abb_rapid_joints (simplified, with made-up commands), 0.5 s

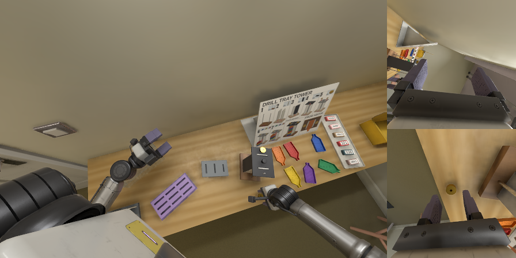R joints 62 46 -117 98 -123 49 -70, 388 -269 59, 0 0 -100, 65 76 0, 46. L joints -44 1 9 139 90 -20 24, 293 236 317, 96 -26 4, 3 27 96, 94. Torso joints 683. Base. Camera 208 33 868, 32 22 -92, 56 -83 0
T_ROB_R: MoveAbsJ [62.1,45.7,-117.2,97.8,-123.1,49.3,-70.0], v10, fine, tool0;
T_ROB_R: g_MoveTo 46.3;
T_ROB_L: MoveAbsJ [-44.3,1.5,9.1,139.0,90.2,-20.2,24.2], v10, fine, tool0;
T_ROB_L: g_MoveTo 94.0;
Set_torso [683.5];
Set_base [0.0,0.0,0.0];

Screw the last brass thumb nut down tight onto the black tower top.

T_ROB_R: MoveAbsJ [61.6,45.4,-117.2,97.0,-123.3,48.8,-70.3], v20, fine, tool0;
Set_base [0.0,0.1,0.0];
